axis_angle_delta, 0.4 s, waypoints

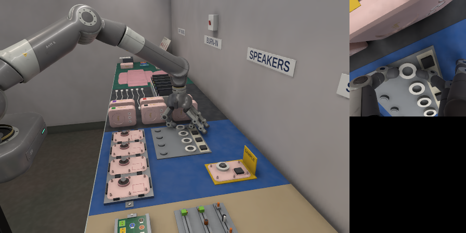R 675 293 811, 2 -1 -100, 86 -52 2, 37, tips 0 -32 158, 30 119 162, 0 29 160, -30 119 162. Base. Camera 419 -644 1307, 22 89 -41, 97 -25 -2

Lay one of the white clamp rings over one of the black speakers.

position: -1.6 0.1 3.1; rotation: 0.03 -0.06 1.00 1.5; gripper: 2.1; thumb: 0.0 0.2 -0.1; index: 0.0 -0.8 0.5; middle: 0.0 -0.4 -0.1; ring: 0.0 -0.8 0.5
base: 0.0 0.0 0.0
